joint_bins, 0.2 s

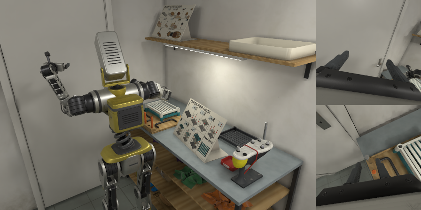R joints 51 47 -48 90 40 -73 42, 600 -319 184, 58 -10 -81, -17 -99 0, 42. L joints 63 -2 20 124 31 -109 -18, 490 221 575, 90 -43 -7, -43 -90 -7, 110. Torso joints 482. Base. Camera -1179 433 914, 80 -46 -38, -50 -86 -3

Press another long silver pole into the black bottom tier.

127 121 126 111 124 139 123 98 128 128 128 128 128 128 128 255 128 128 128 128
